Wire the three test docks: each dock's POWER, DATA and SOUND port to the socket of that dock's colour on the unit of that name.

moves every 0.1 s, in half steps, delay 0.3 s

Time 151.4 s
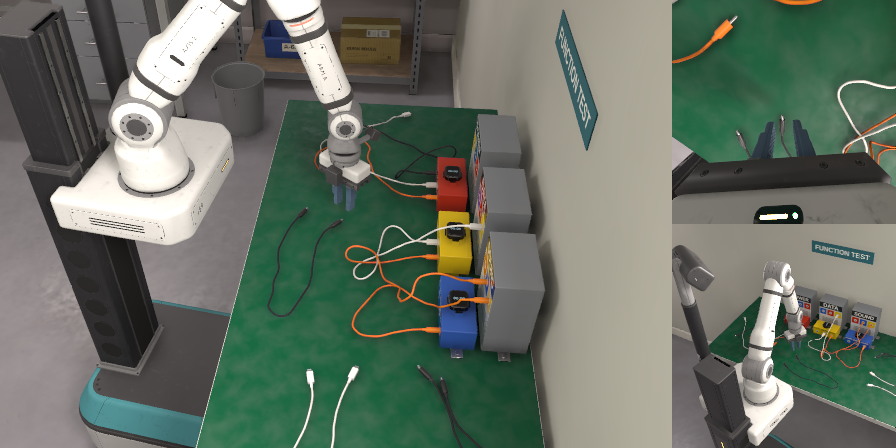C544 R505764543500600500576500435025e466621543

R485518491500510500500
R479534485500514500500
R475546482500516500500
R483544487500512500500
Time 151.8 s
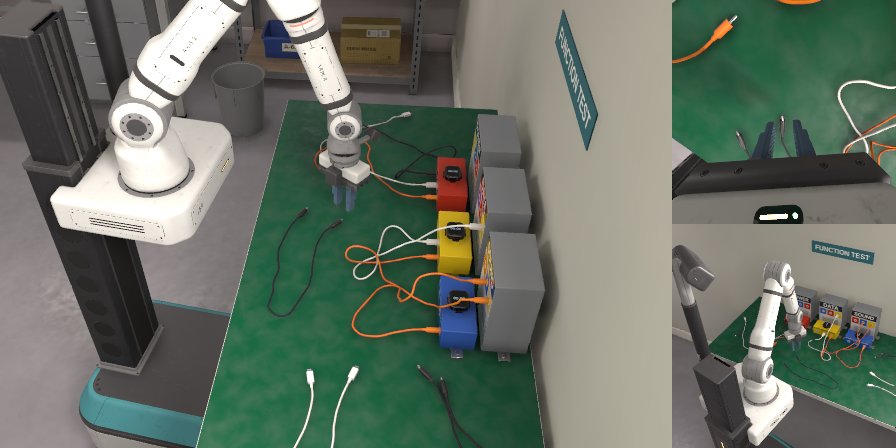C544 R504766542500600500574500433025e468622542

R494532494
R498522500
R498516500
hold
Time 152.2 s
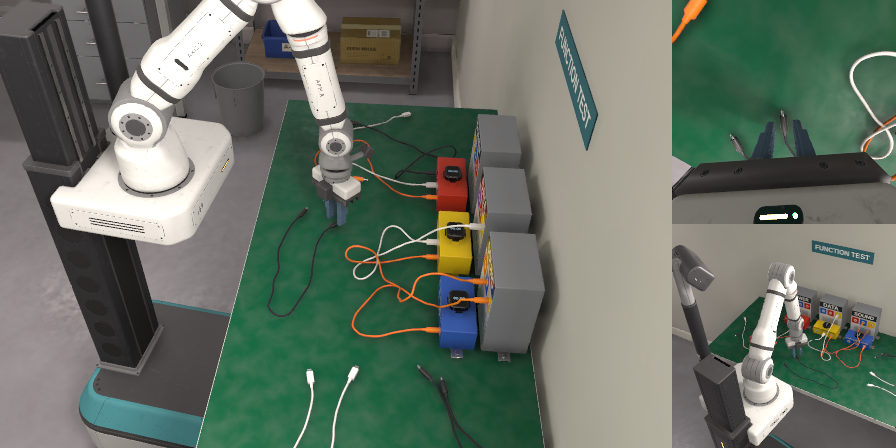C544 R500774539500600500568500426025e473628541

R500502500
hold
R500502500500500500475
hold
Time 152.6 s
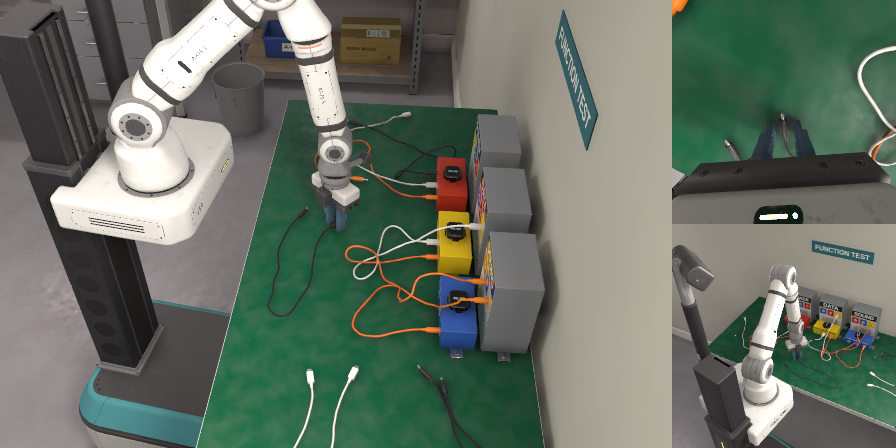C544 R500777540500600500568500426025e475629541

hold
hold
hold
hold
hold
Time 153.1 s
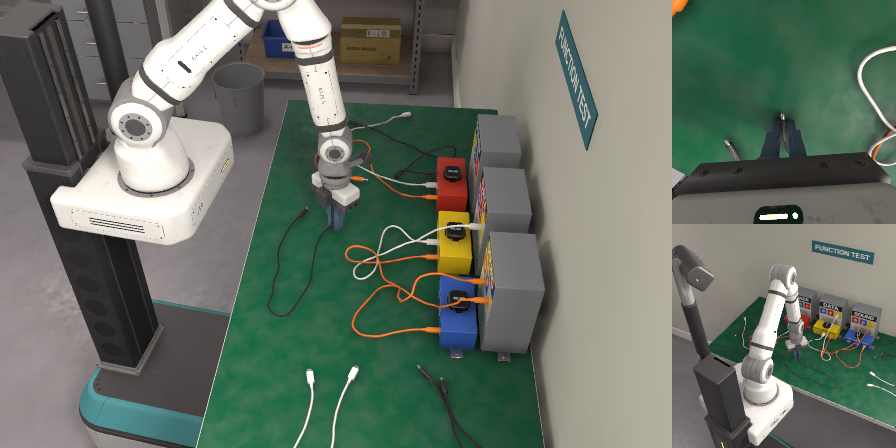C544 R500777540500600500568500426009e475629541

hold
R504486500500508500500
R510468497500516500500
R520450497500524500500
R532442496500532500500
R548450493500538500500
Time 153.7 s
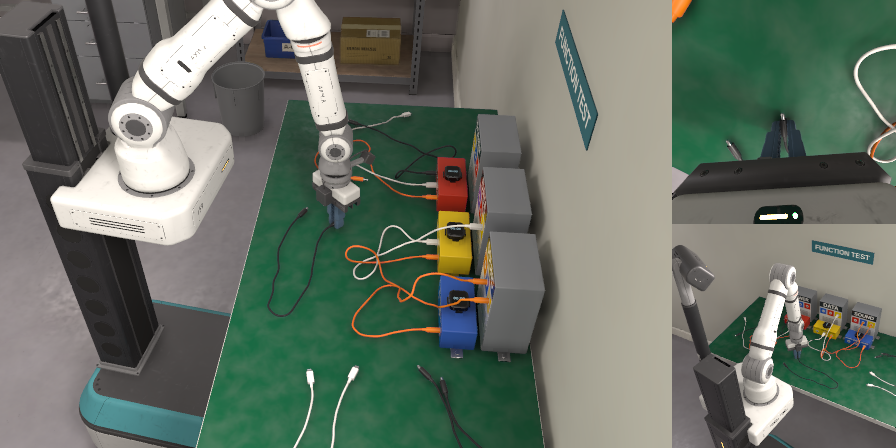C544 R502772539500600500561500421009e472627540

R558466490500538500500
R571484487500538500500
R581496487500538500500
R587504484500538498500
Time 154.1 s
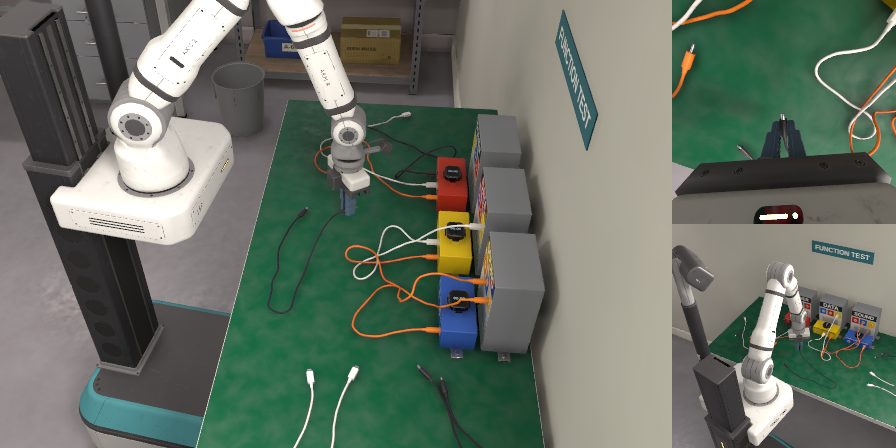C544 R512763538500600500538500407009e468623540

R589508484500536498500
R589512486500536498500
R589518486500534498500
R579526489500526498500
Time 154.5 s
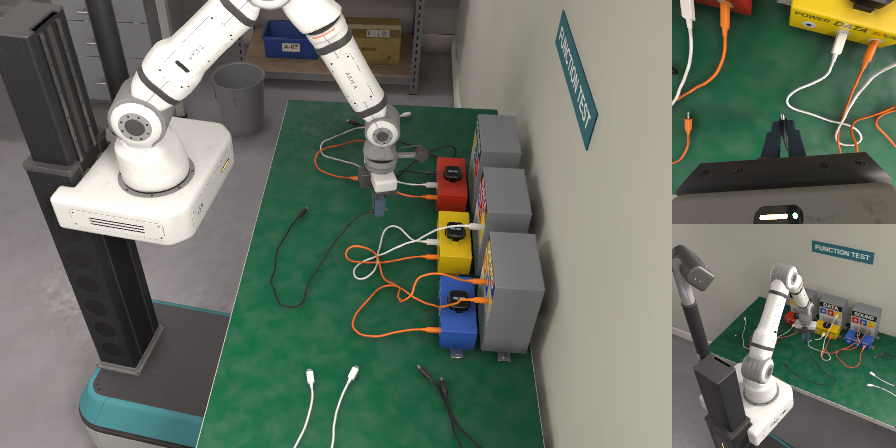C544 R531764534501600500510499401009e475630538

R567532490500518498500
R548532493500510500500
R530526496500504500500
R512514499
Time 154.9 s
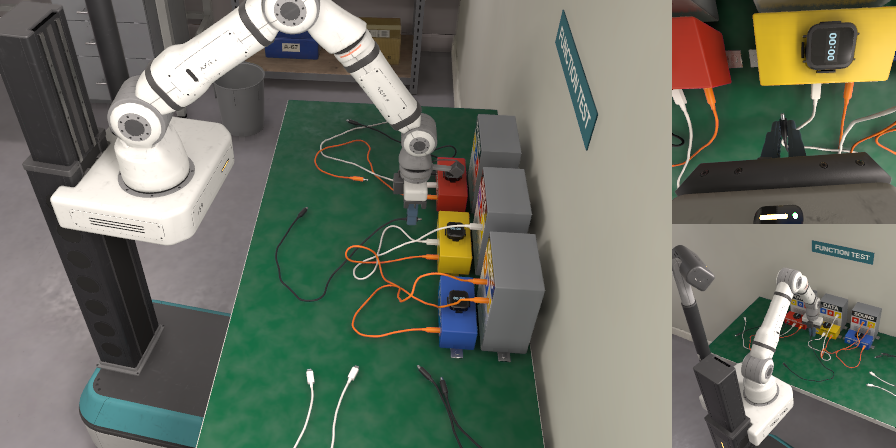C544 R546769532501600499493499400009e485641537

R502504500
hold
hold
R506498500
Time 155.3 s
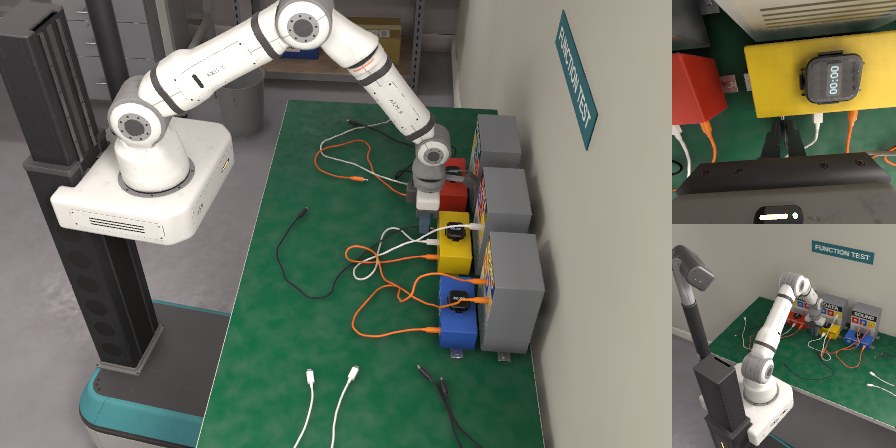C544 R550773532501600499491499400009e488646537

R510496499500500498500
R512498499
R510498499
R508500499
R510500499
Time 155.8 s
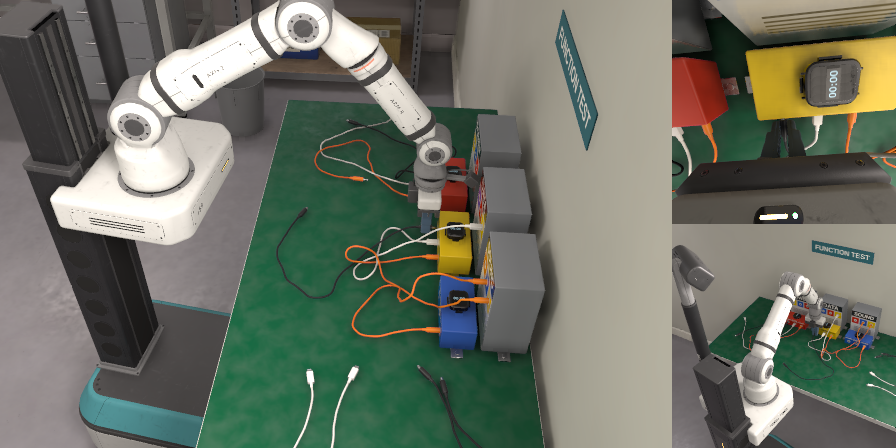C544 R552772531502600499491499400009e488646536

R512500499500500498500
R514500497
R512500497500500496500
R512498499
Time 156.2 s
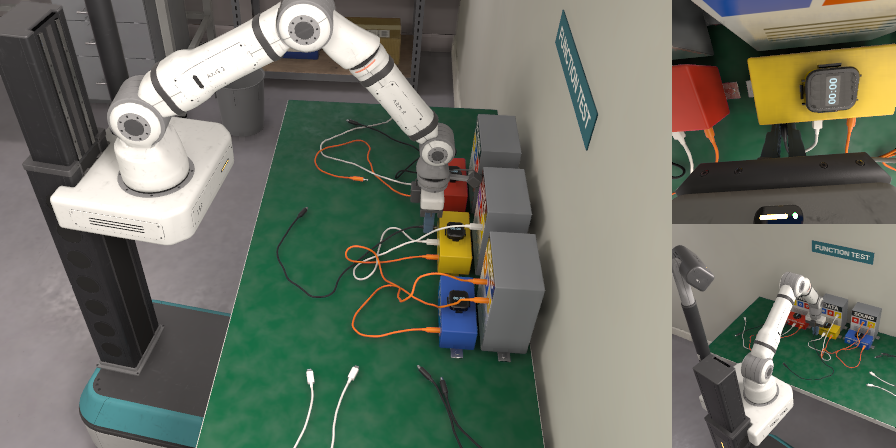C544 R553772531501600499491499400009e489647536

hold
hold
R516498499
R522498497500500494500
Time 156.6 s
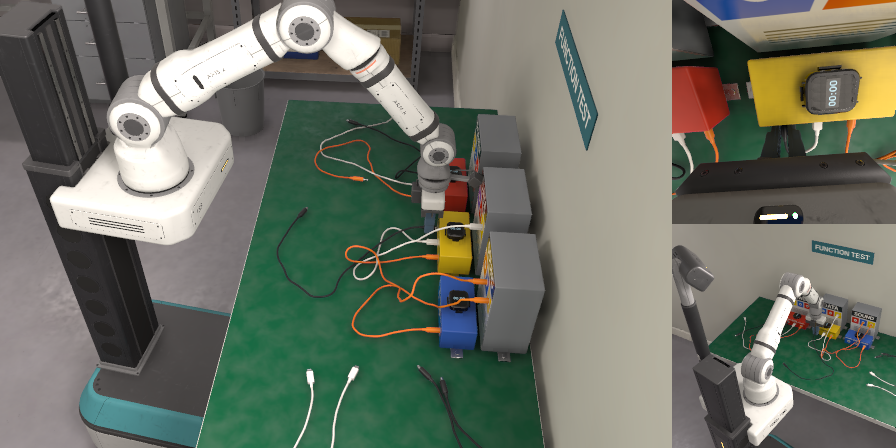C544 R553773531501600499491499400009e489647536

R528498496
R532500496499500492500
R532500496499500490500
hold
R518498499500500494500
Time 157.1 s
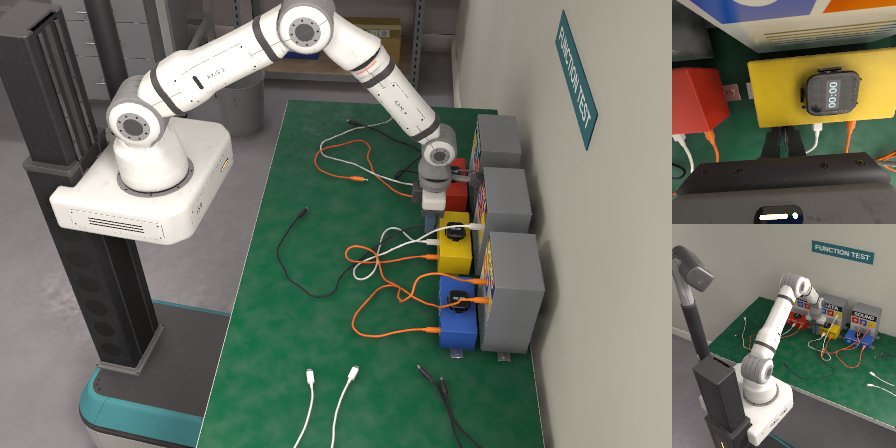C544 R554773531500600499491499400009e490649536

R508498499500500496500
R502498500500500498500
R500498500
R498498500
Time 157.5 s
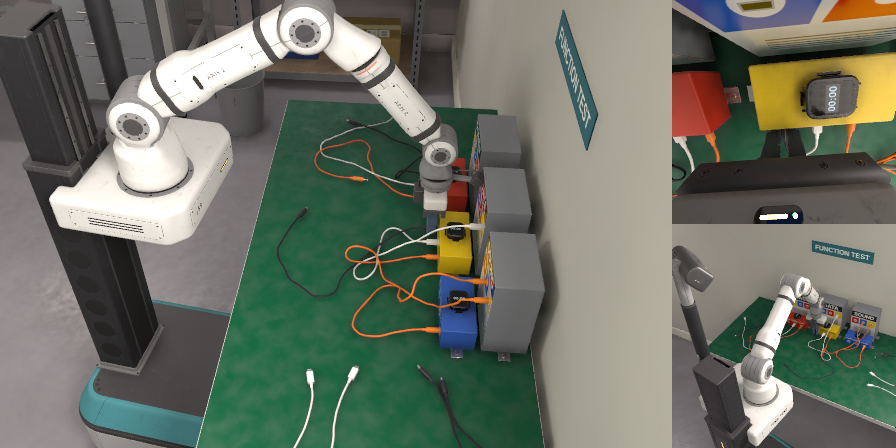C544 R554773531501600500492500400009e489648536

R498498500500500500500
hold
hold
R498498500500500500516
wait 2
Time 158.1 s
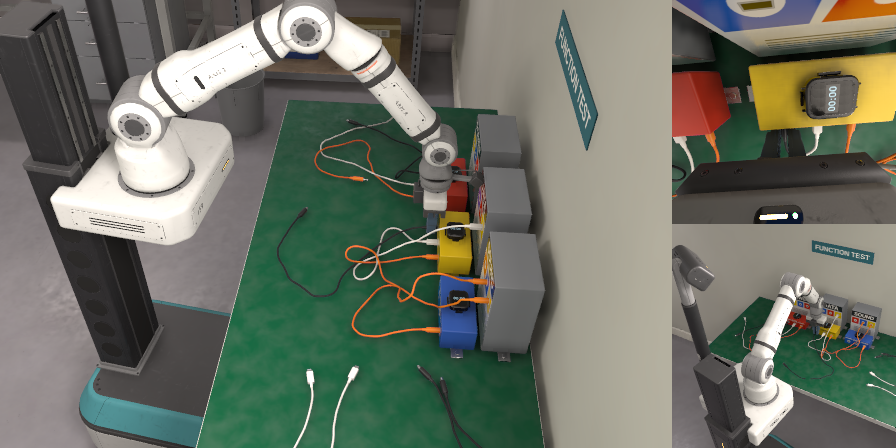C544 R554773531502600500492500400009e489648536

hold
hold
hold
hold
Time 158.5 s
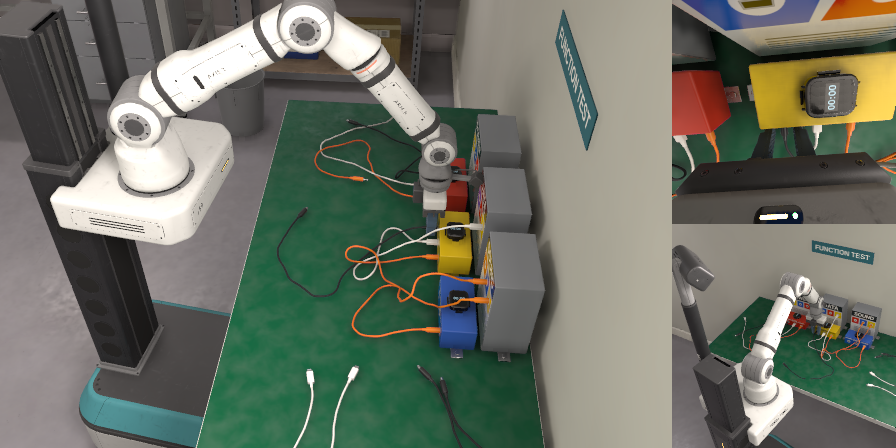C544 R554772531502600500492500400025e489647536

hold
R500502500500500502493
R502506500500500502475
hold
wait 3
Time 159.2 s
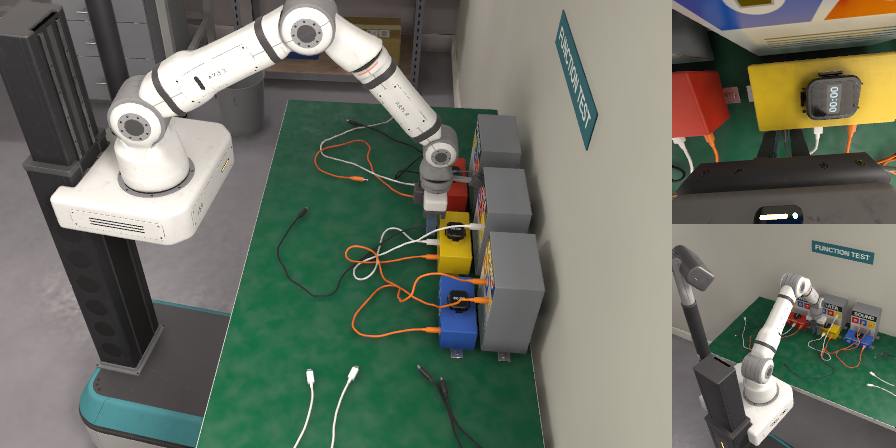C544 R554773531501600500492500400010e489648536

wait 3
R500496500
hold
hold
R508496499
R516496497500500496500
R524498496500500494500
R530498496499500492500
hold
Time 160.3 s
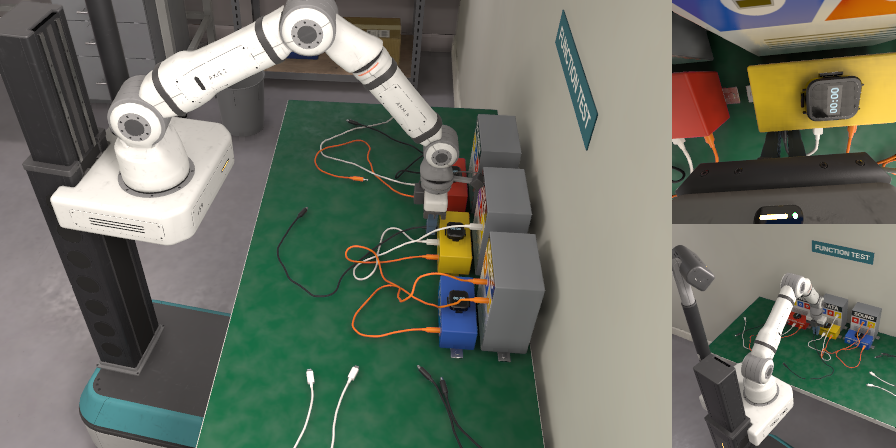C544 R554773531500600500492500400009e490649536

hold
R518498497498500494500
R510496499498500496500
R504496500
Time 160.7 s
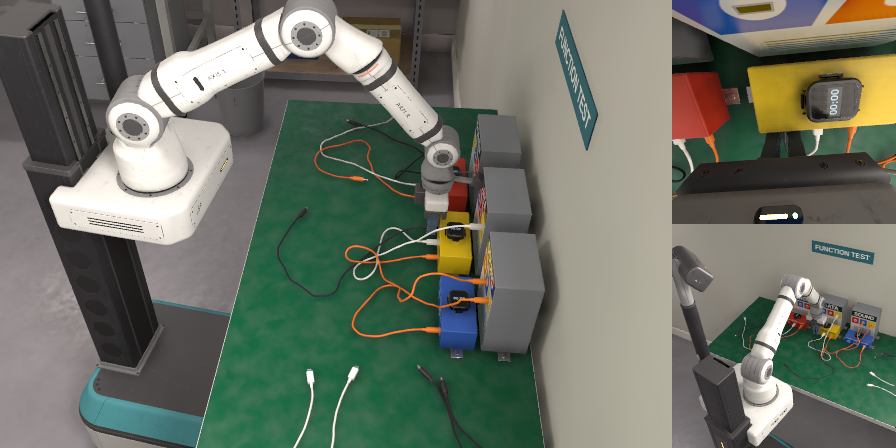C544 R554773531500600500492500400009e490650536

R500496500500500498500
hold
hold
R500496500500500498516
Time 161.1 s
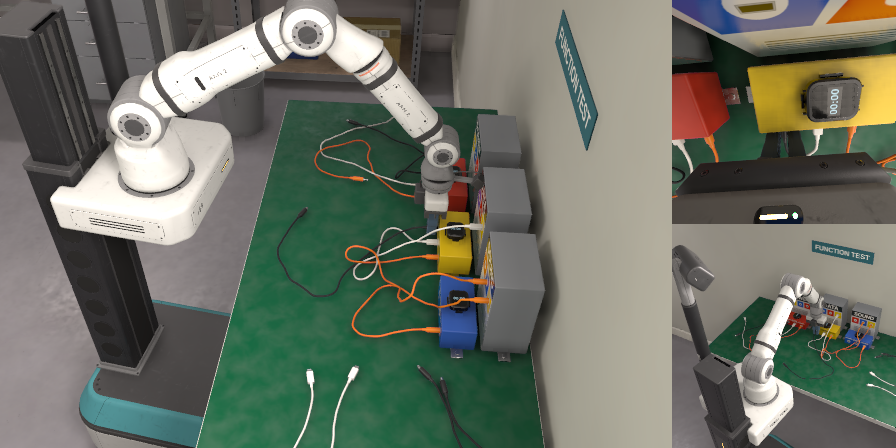C544 R554773531500600499492499400009e490649536

hold
hold
hold
hold
hold
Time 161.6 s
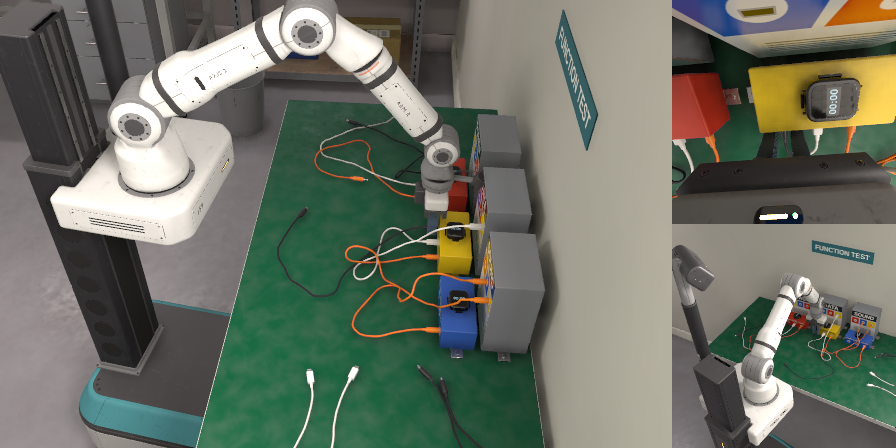C544 R555773531501600499492499400024e489648536

hold
hold
hold
R498502500
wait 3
R496484500
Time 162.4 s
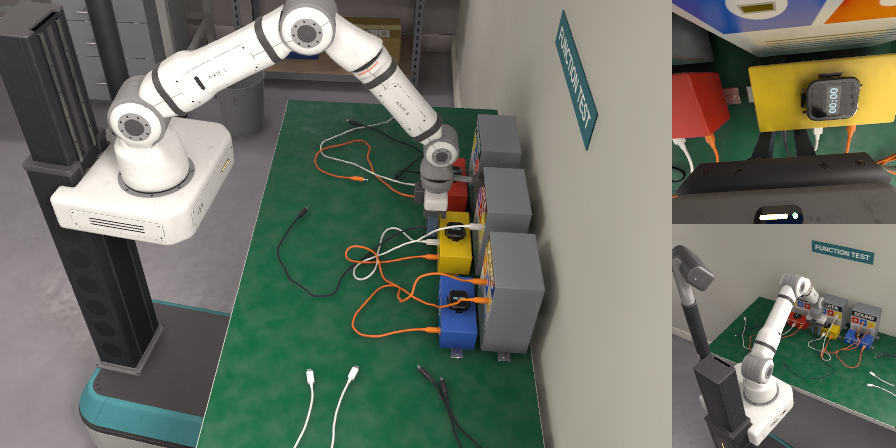C544 R554773531501600499492499400025e489648536

R490466499
R478440495500498500500
R463424486500492502500
R448428467500480500500
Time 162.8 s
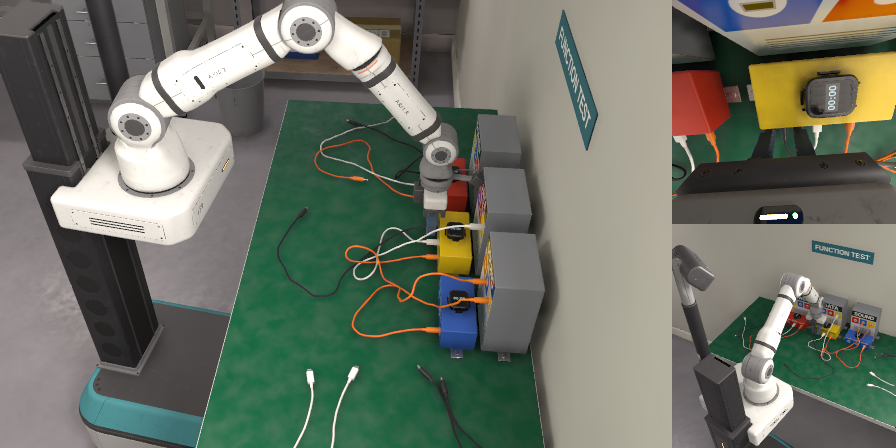C544 R553770531501600499492499400025e488646536

R437444448500470500500
R434458434500466502500
R435466430500464502500
R441476424500464500500
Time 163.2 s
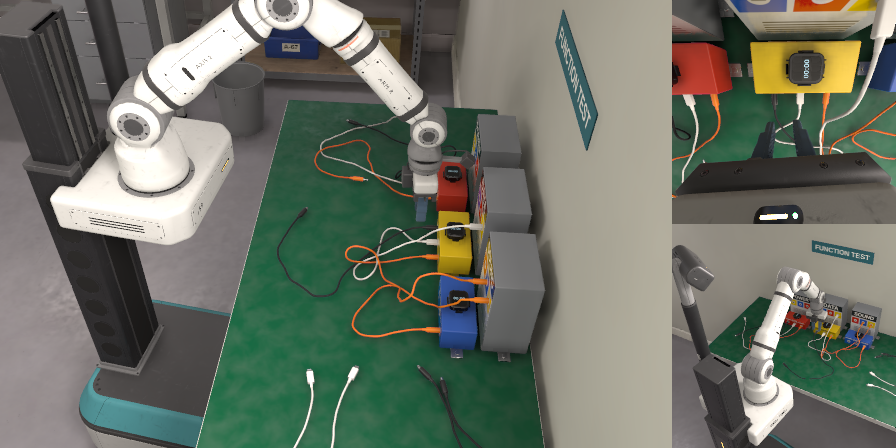C544 R543756524501600499505499400025e477632533

R449486417500466500500
R454494411500466502500
R458502408498464502500
R462508406498464500500
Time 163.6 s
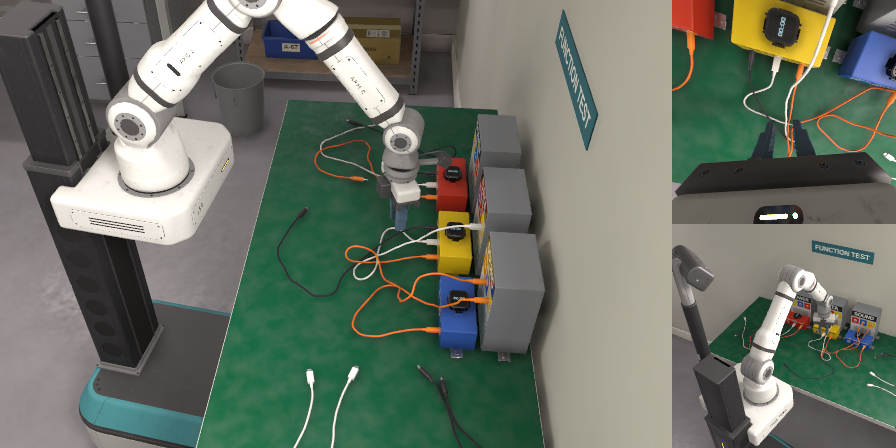C544 R530750508501600500531499405025e468625525

R464512404500464500500
R468516402500464500500
R470518400498464500500
R472522402498464500500
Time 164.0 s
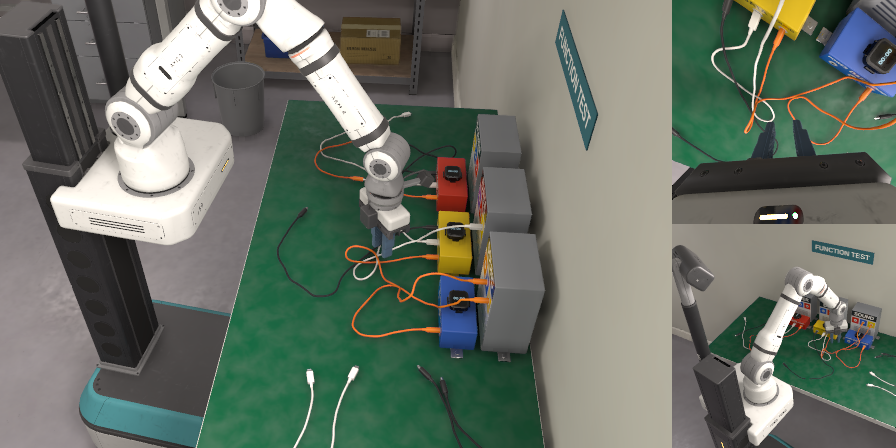C544 R522752488500600500555500417025e464625514

R476524401498464500500
R478528401500464500500
R480528403500464500500
R482530409498466500500
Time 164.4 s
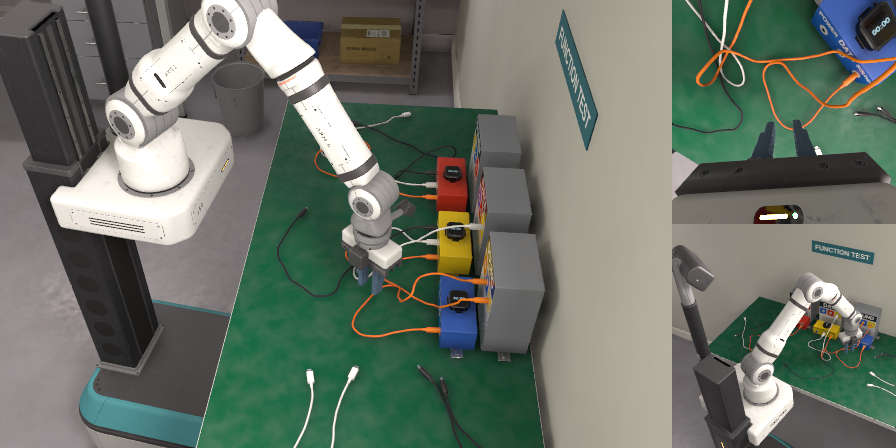C544 R515756466500600500575499434025e463630502

R487528417498470500500
R490520439498478500500
R494512462498486500500
R497506484
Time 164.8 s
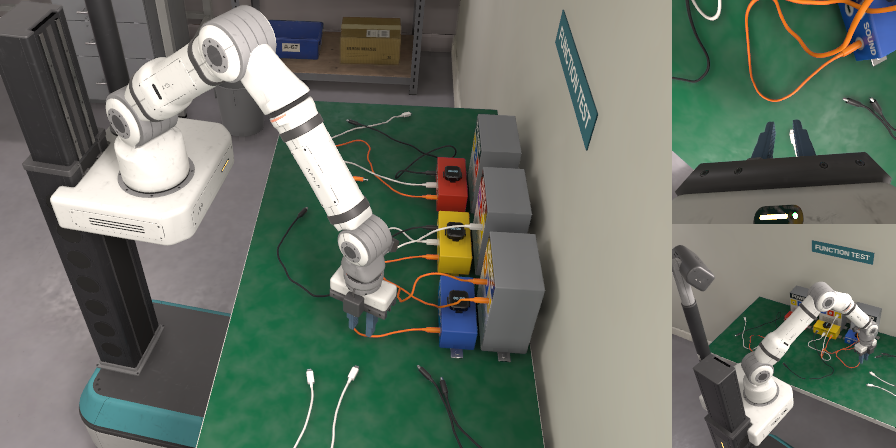C544 R512763447500600500589500455025e463638490

R500502496500498500500
hold
hold
R496508492500502500500
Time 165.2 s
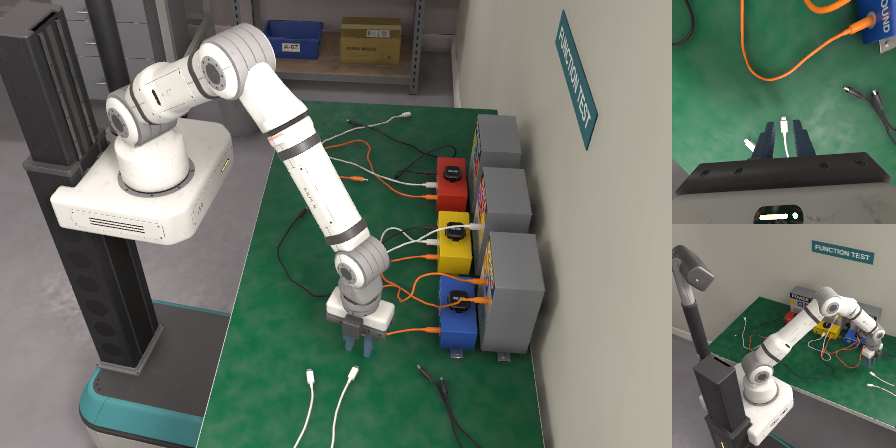C544 R511764441500600499592500461025e463641487

R491518483500504500500
R484534473500506500500
R482544469500506500500
R489542479
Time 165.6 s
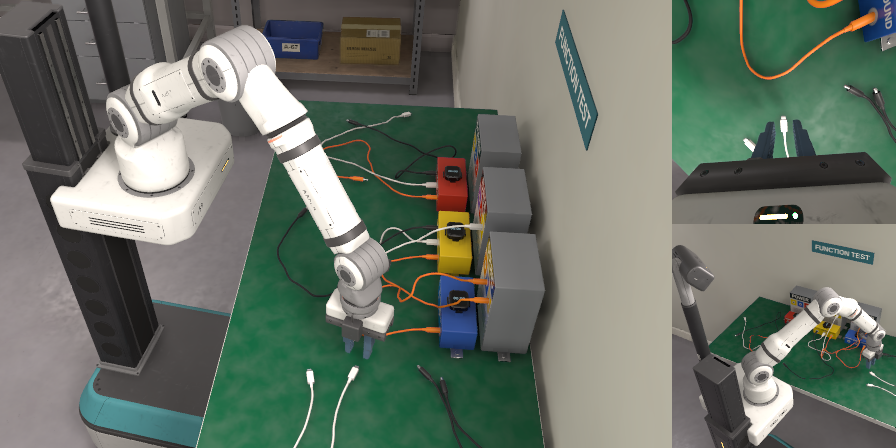C544 R510767439500600499592500460025e463642485

R496532492
R500522500
R500516500
hold
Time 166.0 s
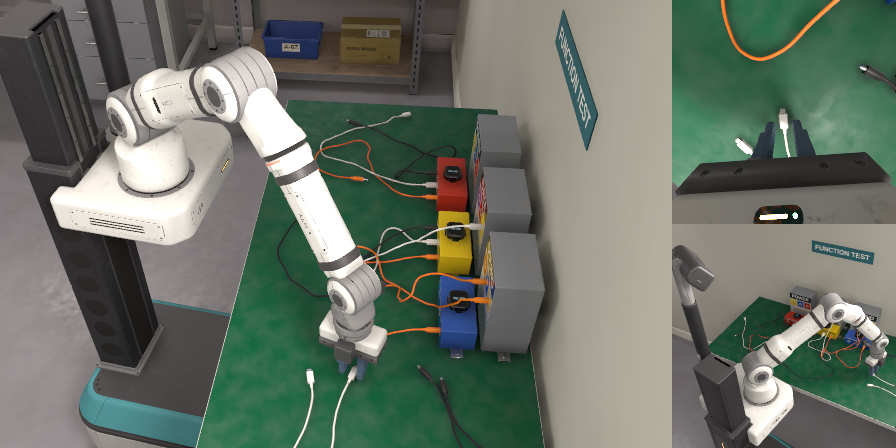C544 R508775435500600500591500458025e464648481

hold
hold
R500500500500500500475
hold
hold
